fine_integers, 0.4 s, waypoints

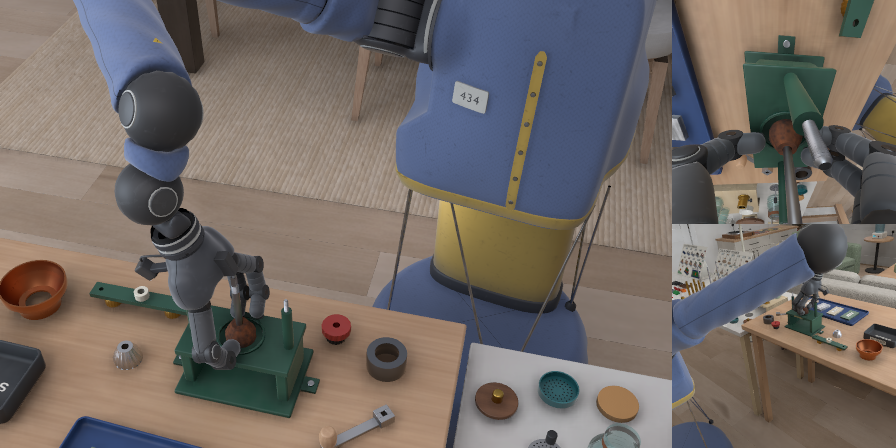R 741 -185 91, -14 30 -94, -98 -18 8, 42, tips 0 -33 158, 15 31 160, -15 32 160. Camera 1332 227 925, -68 -31 -67, -41 91 0
74105,-18467,9069,-22693,19093,4516,4217,0,-3317,15811,1517,3148,15973,-1517,3153,15971

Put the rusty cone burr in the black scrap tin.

74126,-18499,9034,-22730,19125,4387,1767,0,-2017,15811,1517,1950,15974,-1517,1953,15971
